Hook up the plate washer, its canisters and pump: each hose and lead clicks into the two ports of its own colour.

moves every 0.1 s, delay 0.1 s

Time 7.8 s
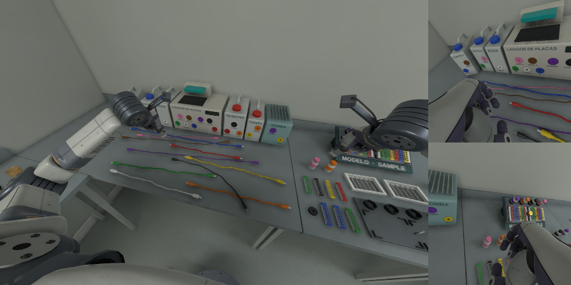C544 R601587330483597520578500563013t518527607i518567607m506544574r490540566l478539560e640548238 L448596367526596514547500412013t517473606i518434608m506456574r490460566l478461560e385586296 E514544

R525520490502505501500
R516513494501504501500
R508506497
hold
hold
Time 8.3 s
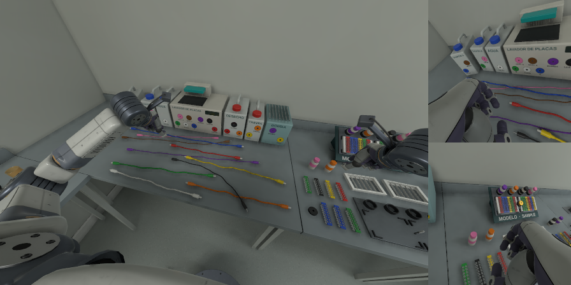C543 R613596325483596524583500556013t518527607i518567607m506544574r490540566l478539560e642552227 L448596367525596514547500412013t517473606i517434608m506456574r490460566l478461560e385586296 E514544

hold
B500504502
B500514507
B500530515
R495498501500500499500 L496502501500500499500 B501544522
B502554527
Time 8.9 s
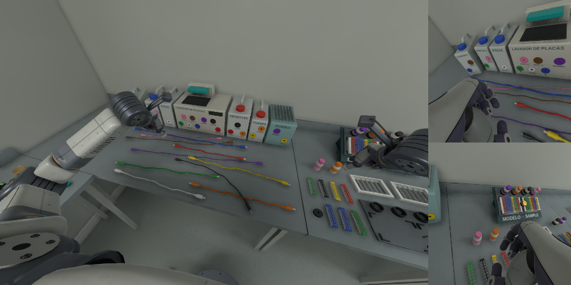C543 R612596326483595524583501556013t518527607i518567607m506544574r490540566l478539560e639552228 L447595367525596514547501412013t517473606i517434608m506456574r490460566l478461560e382586296 E514544

B502559529
B503557528
B505551526
B505540521
B503527514
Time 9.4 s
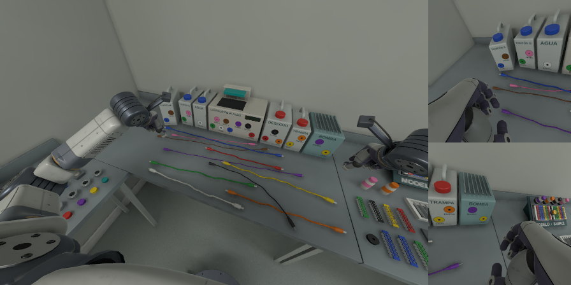C544 R613595325484596524583500556013t518527607i518567607m506544574r490540566l478539560e643552227 L448596367526596514547500412013t517473606i517434608m506456574r490460566l478461560e386586295 E514544

hold
hold
hold
hold
hold
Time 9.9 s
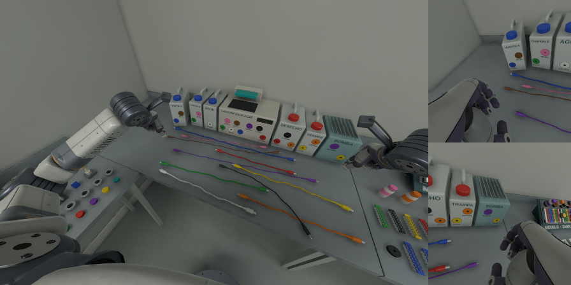C543 R613596325484596524583500556013t518527607i518567607m506544574r490540566l478539560e641552227 L448596367526596514547500412013t517473606i517434608m506456574r490460566l478461560e384586296 E514544

hold
hold
hold
hold
hold
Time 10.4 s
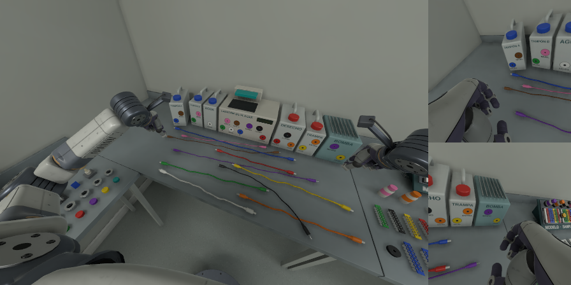C543 R613595325484596524583500556013t518527607i518567607m506544574r490540566l478539560e642552227 L448596367526596514547500412013t517473606i517434608m506456574r490460566l478461560e385586296 E514544

hold
E498500
E484499
E461498
E443497
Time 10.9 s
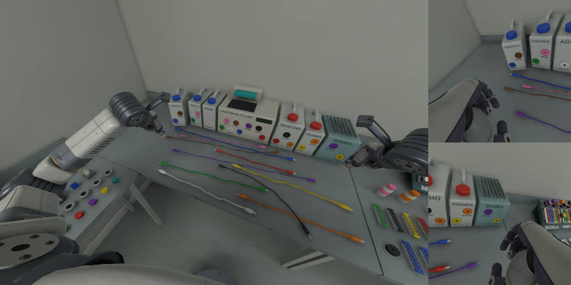C543 R612596327484596524582500557013t518527607i518567607m506544574r490540566l478539560e642552229 L446596366526596514548500412013t517473606i517434608m506456574r490460566l478461560e384586294 E513544

E445497
E463498
hold
hold
hold
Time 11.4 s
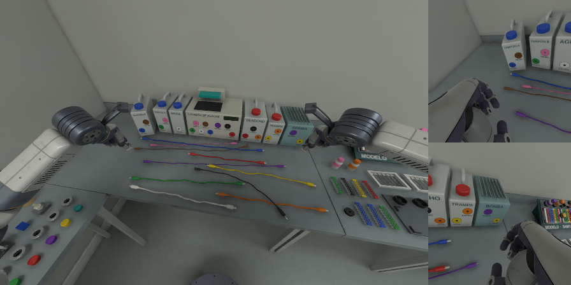C543 R587596349479596520567500574013t518527607i518567607m506544574r490540566l478539560e638552261 L417596350522596520567500425013t517473606i517434608m506456574r490460566l478461560e372586266 E500543

hold
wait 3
Re500507500 Le500500500
Re500513501 Le500500500
Re499516500
Re499514501
